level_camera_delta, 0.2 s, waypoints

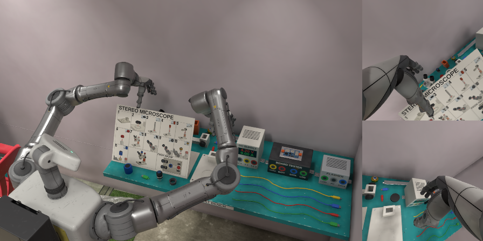R 108 1095 1295, 0 100 -1, 85 0 52, 68, tips 12 9 134, 26 94 136, 6 93 135, -11 44 71. L -229 1012 1446, 0 100 0, -47 0 -88, 104, tips 9 10 133, 25 -112 135, 7 -113 135, -11 -113 131. Base. Camera 1362, -4 62 78, 100 7 0

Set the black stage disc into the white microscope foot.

R514524545501506499504t500497500i500502500m500502500r500500501 L500500500500500500500 B500500500
